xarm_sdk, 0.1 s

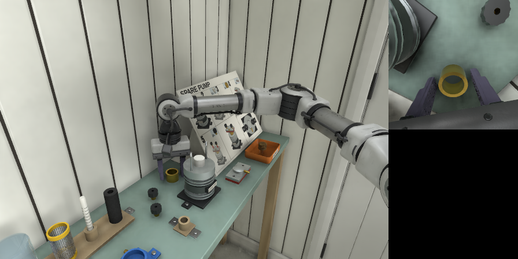R 780 113 20, 0 1 -100, 48 88 1, 56. Camera 276 469 445, 68 -61 -41, -67 -74 -2
arm.set_servo_cartesian([780.4, 113.0, 19.8, 179.5, 0.0, 151.1])
arm.set_gripper_position(429)

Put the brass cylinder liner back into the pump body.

arm.set_servo_cartesian([780.5, 113.0, 19.7, 179.5, 0.0, 151.1])
arm.set_gripper_position(236)
